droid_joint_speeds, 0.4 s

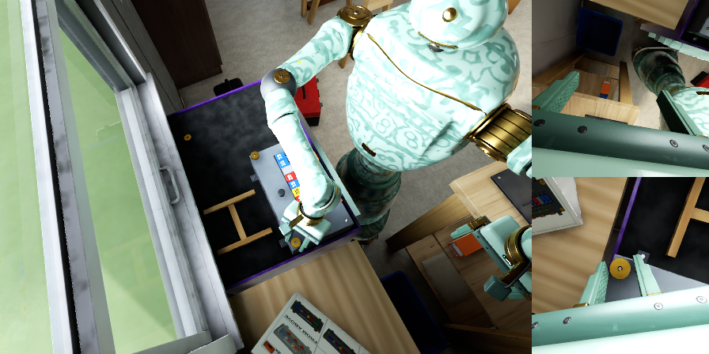R joints 103 -2 -100 74 -128 83 43, 561 86 95, 43 10 -90, 24 -97 0, 36. L joints 149 70 -109 110 -123 150 -32, 348 368 302, -2 0 -100, -23 -97 0, 110. Torso joints 366. Base. Camera 676 194 907, -20 -35 -91, -77 63 -8

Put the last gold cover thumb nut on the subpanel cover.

[0.19, 0.14, 0.07, 0.12, 0.11, 0.14, -0.09, 0.67, 0.00, 0.00, 0.00, 0.00, 0.00, 0.00, 0.01, 0.00, 0.000, 0.000, 0.000, 0.000]
